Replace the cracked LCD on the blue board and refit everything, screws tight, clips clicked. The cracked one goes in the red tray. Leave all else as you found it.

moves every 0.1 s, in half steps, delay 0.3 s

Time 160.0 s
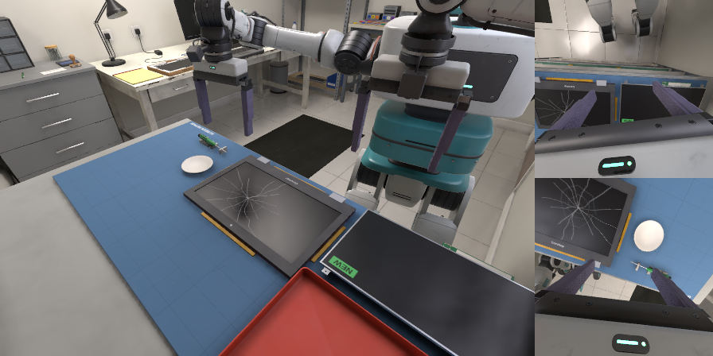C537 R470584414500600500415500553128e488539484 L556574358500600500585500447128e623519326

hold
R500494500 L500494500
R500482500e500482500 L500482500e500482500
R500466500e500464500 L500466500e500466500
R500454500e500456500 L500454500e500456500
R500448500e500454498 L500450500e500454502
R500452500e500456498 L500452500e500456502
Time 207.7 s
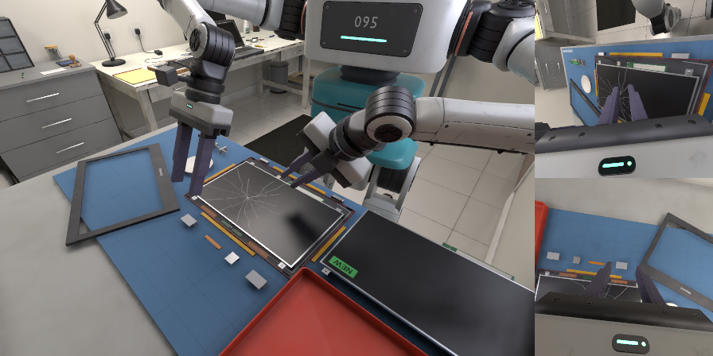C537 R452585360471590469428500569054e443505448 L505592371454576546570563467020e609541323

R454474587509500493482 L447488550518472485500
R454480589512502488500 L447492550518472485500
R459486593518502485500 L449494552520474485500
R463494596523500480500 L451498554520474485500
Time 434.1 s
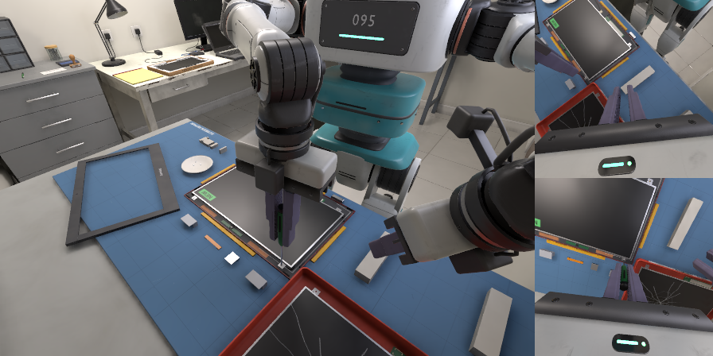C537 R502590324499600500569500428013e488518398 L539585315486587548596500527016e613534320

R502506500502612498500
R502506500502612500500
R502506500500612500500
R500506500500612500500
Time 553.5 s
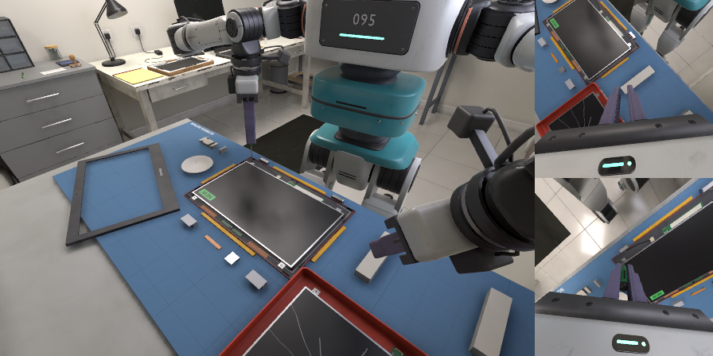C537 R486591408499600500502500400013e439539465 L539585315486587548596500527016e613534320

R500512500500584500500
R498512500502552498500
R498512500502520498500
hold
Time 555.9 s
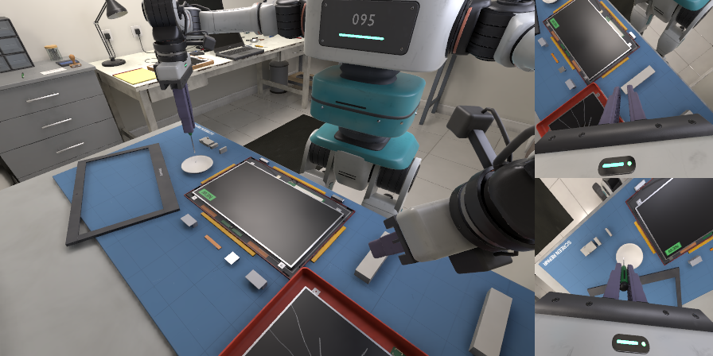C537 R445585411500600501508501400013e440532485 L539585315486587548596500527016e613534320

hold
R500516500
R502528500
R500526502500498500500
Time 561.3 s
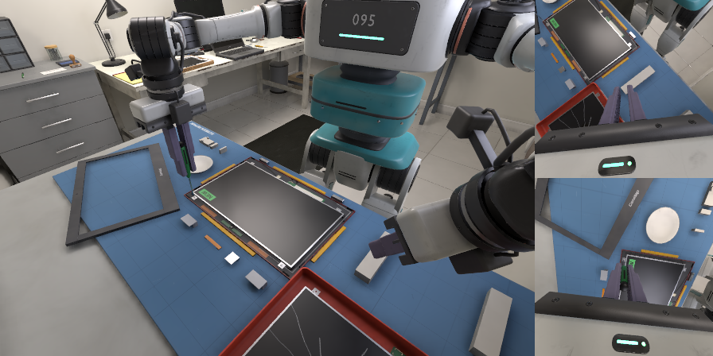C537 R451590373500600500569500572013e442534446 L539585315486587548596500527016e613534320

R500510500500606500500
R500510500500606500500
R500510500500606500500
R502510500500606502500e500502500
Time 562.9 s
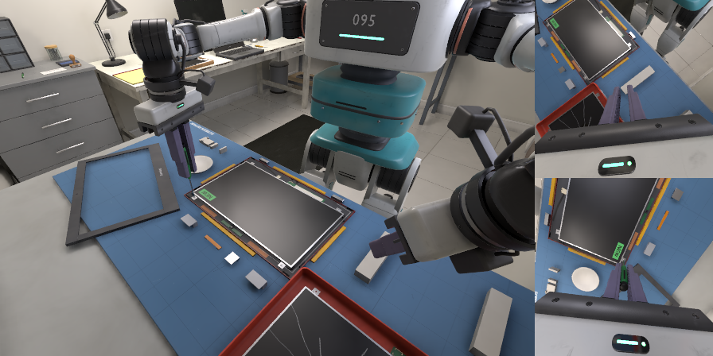C537 R452590372500600500436500423013e443538445 L539585315486587548596500527016e613534320

hold
hold
hold
R500500500
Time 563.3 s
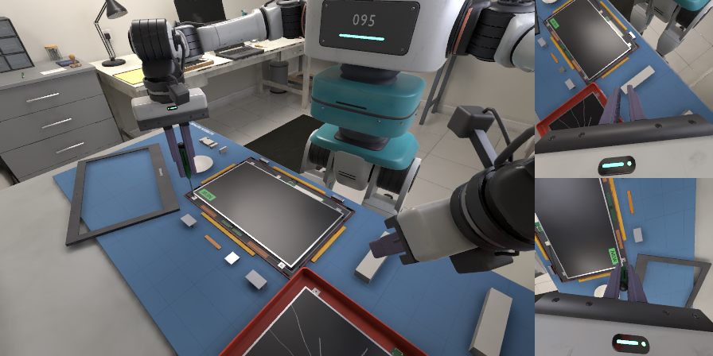C537 R452590372500600500408500460013e443539445 L539585315486587548596500527016e613534320

R500492500500494500500
R500492500500456500500
R500494500500412500500
R500498500500392500500
R500500500500390500500
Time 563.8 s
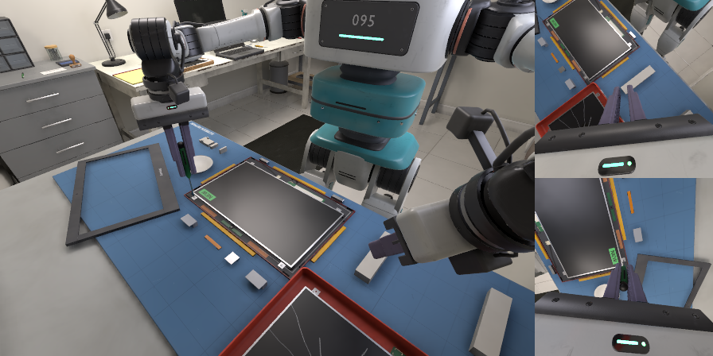C537 R452589372500600500415500448013e443538445 L539585315486587548596500527016e613534320

R502500502500390500500
R502500502500390500500
R500500500500390500500
R498500500500390500500
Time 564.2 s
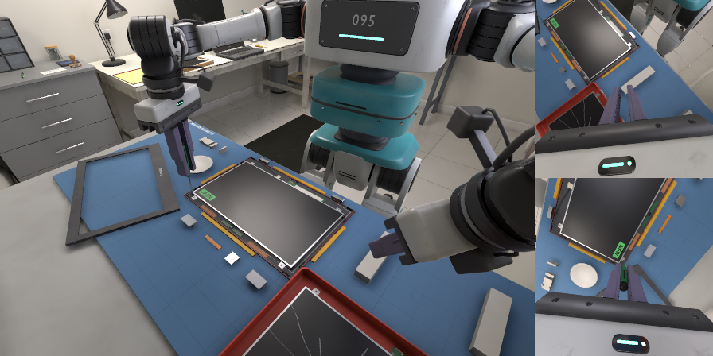C537 R452589373500600500480500402013e443537446 L539585315486587548596500527016e613534320

R498500500500390500500
R500500500500388500500
R500500500500388500500
R500500502500390500500
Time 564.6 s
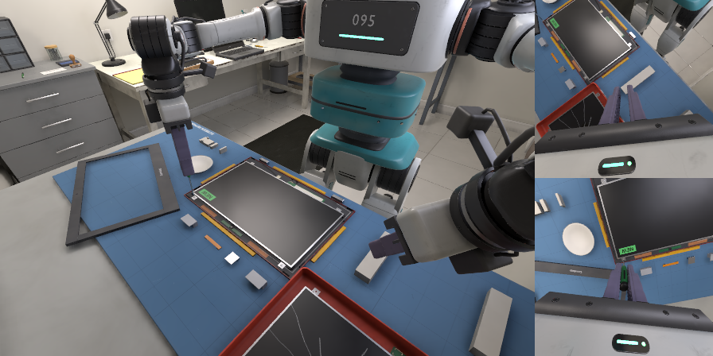C537 R452589373500600501567501426013e443536446 L539585315486587548596500527016e613534320

R498500502500390500500
R498500500500390498500
R498500500500390498500
R498500500500388500500
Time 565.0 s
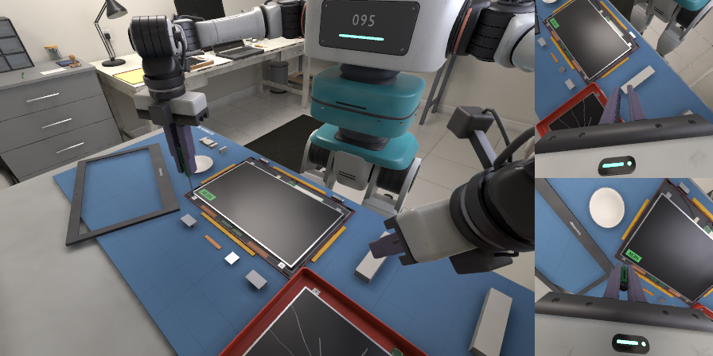C537 R452589373499600500599501489013e442535446 L539585315486587548596500527016e613534320

R500498498500388500500
R500498498500390500500
R500500498500390500500
R500502500500390500500
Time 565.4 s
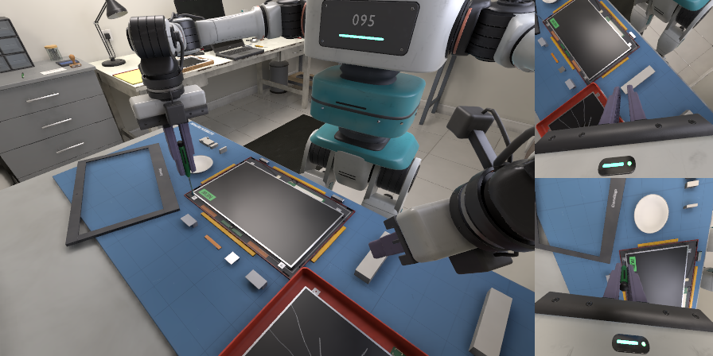C537 R451589373500600500575500567013e442534446 L539585315486587548596500527016e613534320

R500500500500388500500
R500500500500388500500
R500500498500390500500
R500500498500390500500
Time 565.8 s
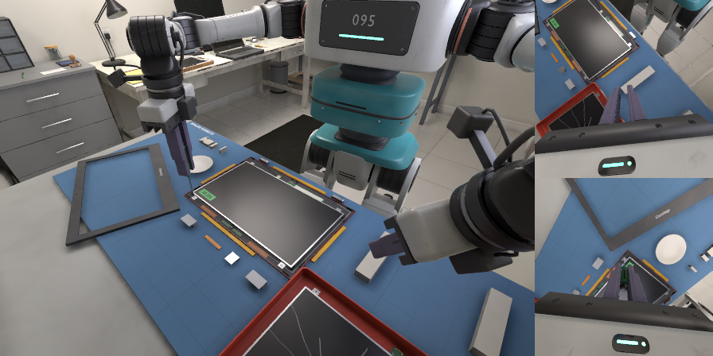C537 R451589373500600500501500600013e442533446 L539585315486587548596500527016e613534320

R500500500500390500500
R502500500500390500500
R502500500500388502500e500490498
R500500500500396502500
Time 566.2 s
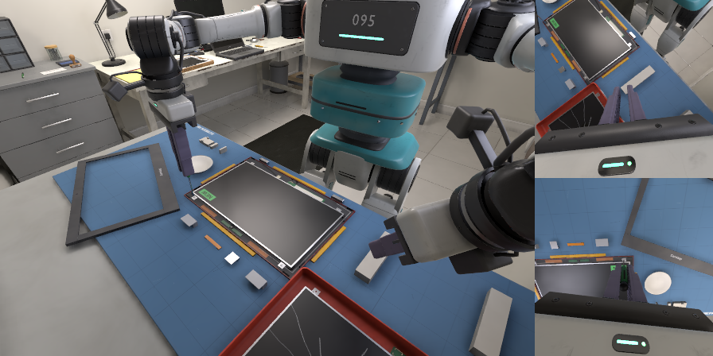C537 R451589372500600500427500568013e442532446 L539585315486587548596500527016e613534320

R500498500500436500500
R500500500500478500500
R500500500500496500500
hold
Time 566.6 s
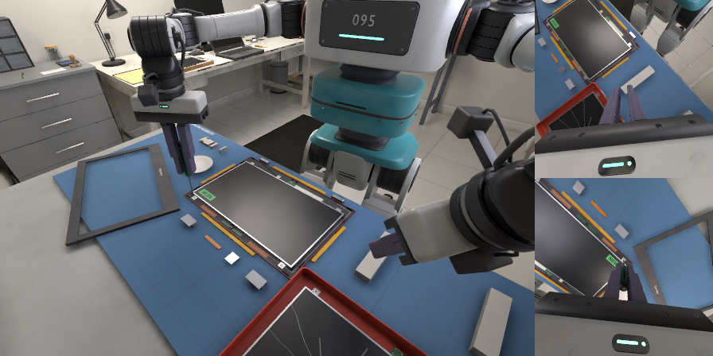C537 R452589372500600500400500505013e442531446 L539585315486587548596500527016e613534320

hold
R500508500
R500514500500508500500
R500510500500546500500
R500504500500588500500
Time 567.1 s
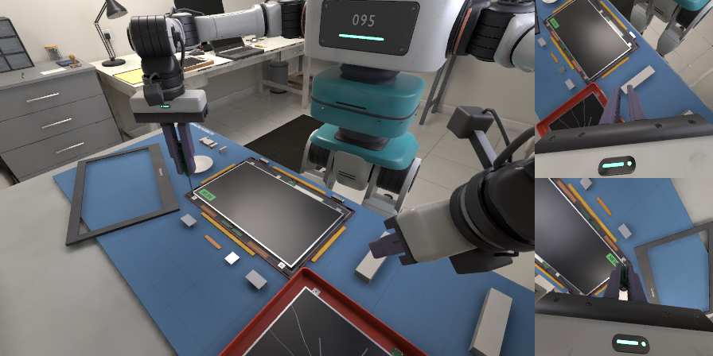C537 R452589372500600500400500504013e442531446 L539585315486587548596500527016e613534320

R500504500500608500500
R500504500500610500500
R498504500500610500500
R498504500500612498500
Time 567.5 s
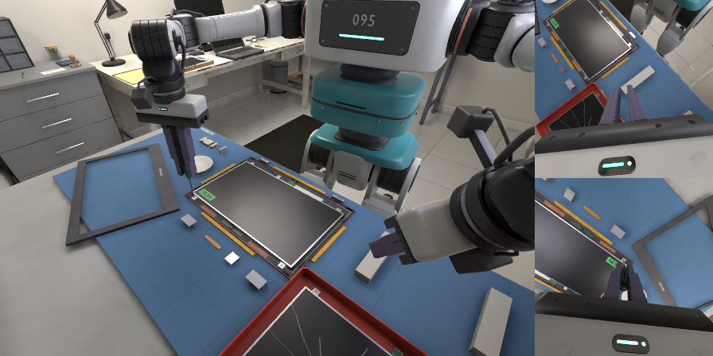C537 R452590372499600500411499546013e442532446 L539585315486587548596500527016e613534320

R500504502498614500500
R500504502498612500500
R500504500500612500500
R500504500500612500500
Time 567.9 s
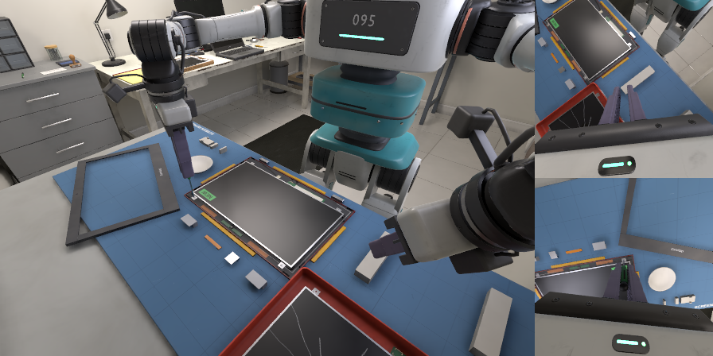C537 R451590373500600501474499596013e442533446 L539585315486587548596500527016e613534320

R500504500500612500500
R500504502498612500500
R500504502498612500500
R500504500500612500500e500500500
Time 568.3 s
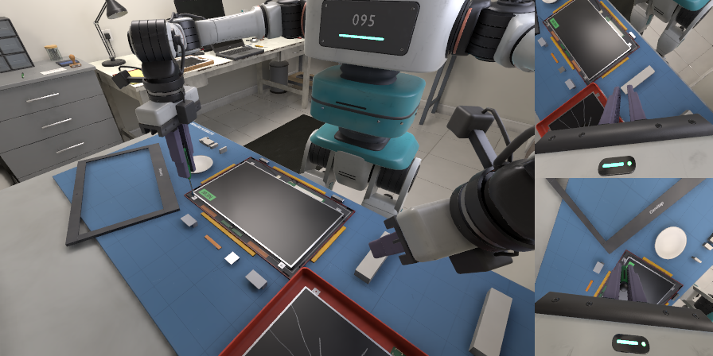C537 R452590373499600501554500584013e442534446 L539585315486587548596500527016e613534320

R500504500500612500500
R502504500500612500500
R502504500500612500500
R502504500500612500500
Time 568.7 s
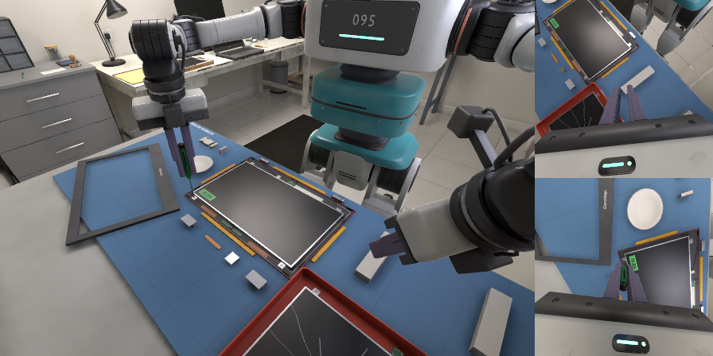C537 R452590373500600501599500517013e442535446 L539585315486587548596500527016e613534320

R502504500500612500500
R502504500500612500500
R500504500500612500500
R500504500500612500500
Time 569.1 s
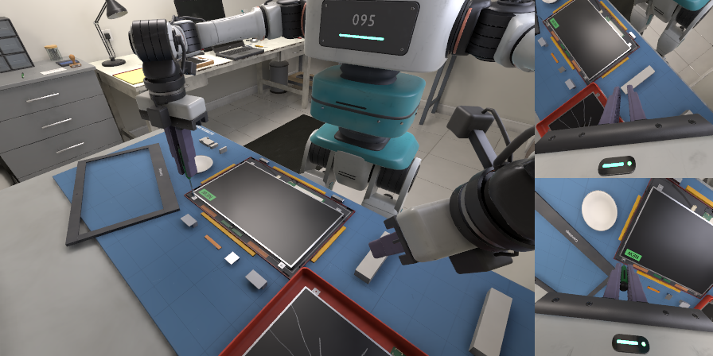C537 R452590373500600500579500438013e443536446 L539585315486587548596500527016e613534320

R500504498500612500500
R500504498500612500500
R500504498500612500500
R500504498500612500500
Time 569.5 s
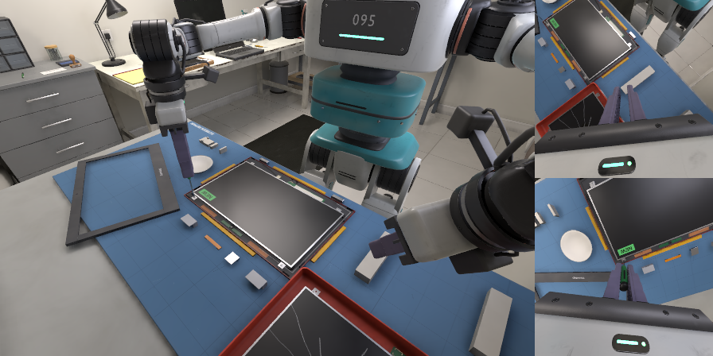C537 R452590373500600500507500400013e443537446 L539585315486587548596500527016e613534320

R500504500500612500500
R500504500500604500500
R500496500500566500500
R500490500500516500500
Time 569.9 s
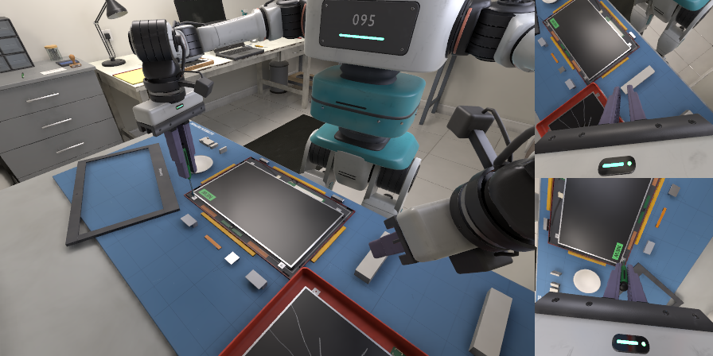C537 R452590372500600500431500428013e443539445 L539585315486587548596500527016e613534320

R500490500500458500500
R502496500500412500500
R502500500500394500500
R500500500500390500500
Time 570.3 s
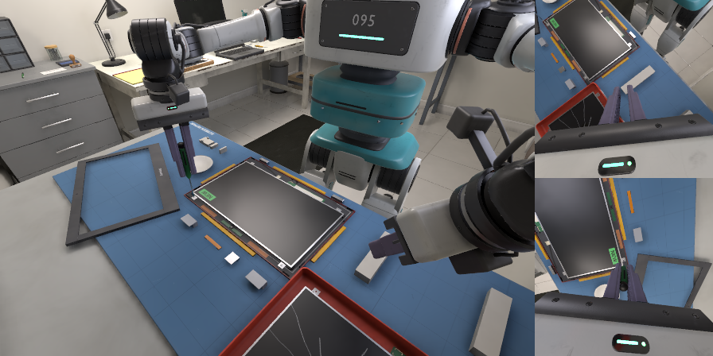C537 R452589372500600500411500454013e443539445 L539585315486587548596500527016e613534320

R500500502500390500500
R500500502500390500500
R500500500500390500500
R500500500500388500500
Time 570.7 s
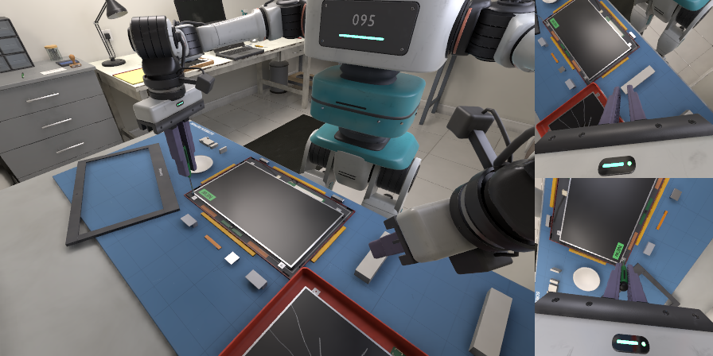C537 R452589373500600500470500404013e443537445 L539585315486587548596500527016e613534320

R500500502500388500500
R498498502500390500500
R498498500500390500500
R498500500500388500500
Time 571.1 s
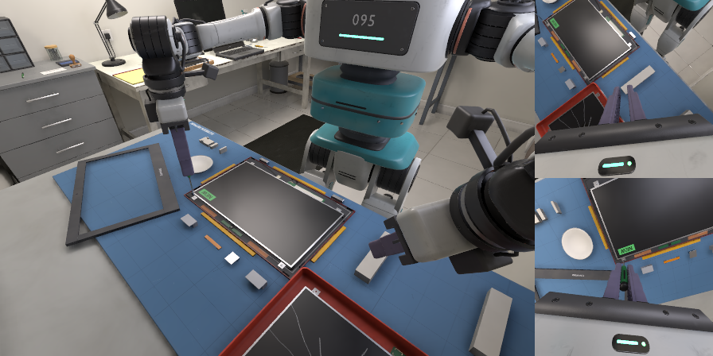C537 R452589373500600500551500414013e443536446 L539585315486587548596500527016e613534320

R498502500500388500500
R500500500500390498500
R500500500500390500500
R498500500500388500500
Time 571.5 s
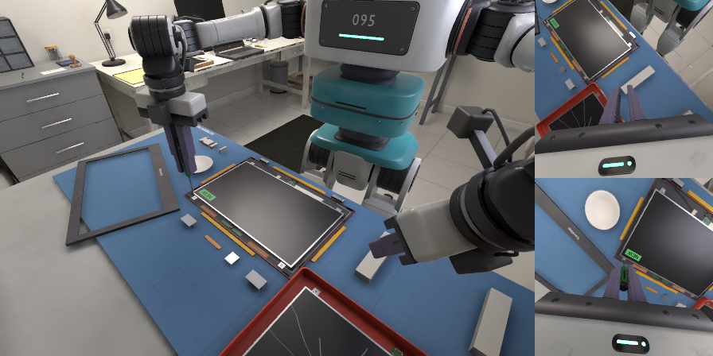C537 R452589373499600500598501480013e442535446 L539585315486587548596500527016e613534320

R498500500502388500500
R500500498502390500500
R500500498500390500500
R500498498500390500500
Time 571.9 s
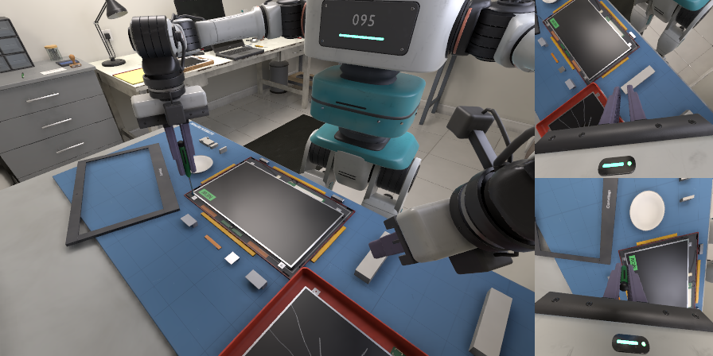C537 R451589373500600500580500560013e442534446 L539585315486587548596500527016e613534320

R500500500500388500500
R500500498500388500500
R500500500500390500500
R500500500500390500500
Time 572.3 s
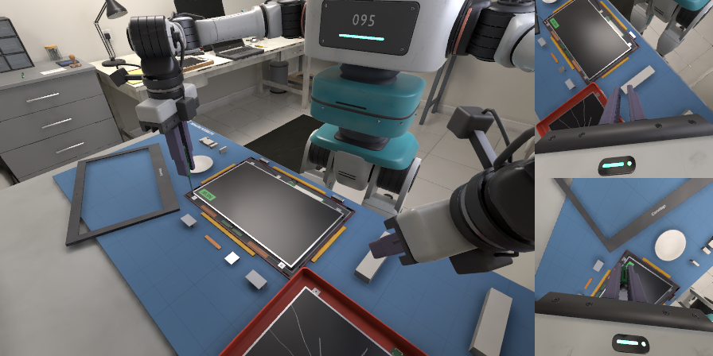C537 R451589373500600500510500600013e442533446 L539585315486587548596500527016e613534320

R500500500500388500500
R502500498502388500500
R502500498502390500500
R502500500500398500500
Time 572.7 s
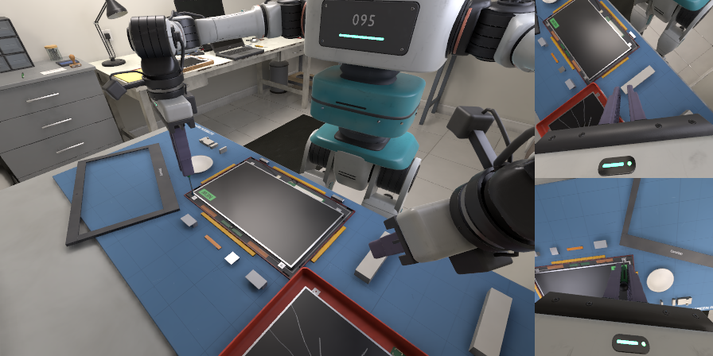C537 R451589372500600500433500574013e442533446 L539585315486587548596500527016e613534320

R500500502500436500500
R500500500500476500500
hold
R500500500
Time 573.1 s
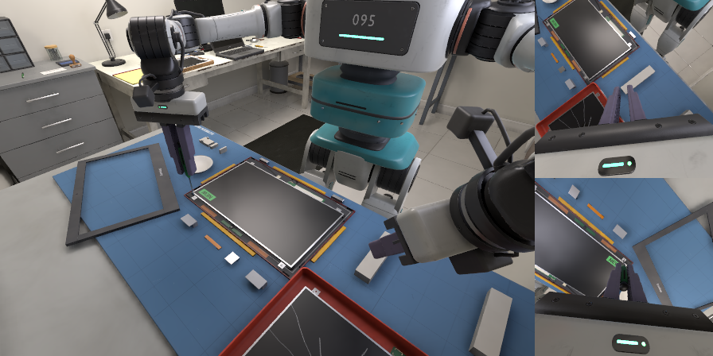C537 R452589372500600500400500506013e442532446 L539585315486587548596500527016e613534320

hold
R498506502
R498512500500508500500
R498510500500546500500
